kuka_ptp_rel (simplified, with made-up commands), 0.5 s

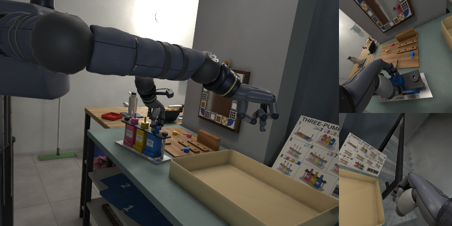R joints 91 62 -94 96 40 -41 60, 688 -331 297, 43 1 -90, 90 -1 43, 0, tips 21 44 80, 18 47 124, 6 44 75, -10 40 66, -22 39 60. L joints 85 28 -106 114 57 -106 145, 467 143 135, 0 0 -100, -55 -84 0, 29, tips 15 -24 125, 24 -68 125, 6 -69 125, -10 -40 66, -21 -39 60. Torso joints 793. Base. Camera 357 -963 456, 14 97 -22, 99 -11 12

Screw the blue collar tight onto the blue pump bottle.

R: PTP_REL {A1 -0.02, A2 -0.22, A3 -0.03, A4 -0.25, A5 0.04, A6 0.01, A7 -0.04}
L: PTP_REL {A1 -0.42, A2 0.88, A3 -1.18, A4 0.54, A5 -2.47, A6 2.42, A7 -2.70}
L: GRIP(9.5)
L: SET_thumb({thumb_x 3.1, thumb_y -26.1, thumb_z -10.5})
L: SET_index({index_x -1.8, index_y 12.4, index_z -3.9})
L: SET_middle({middle_x -1.0, middle_y 10.5, middle_z -5.1})
L: SET_ring({ring_x 0.0, ring_y 0.0, ring_z -3.2})
L: SET_little({little_x 0.8, little_y 0.0, little_z -3.0})
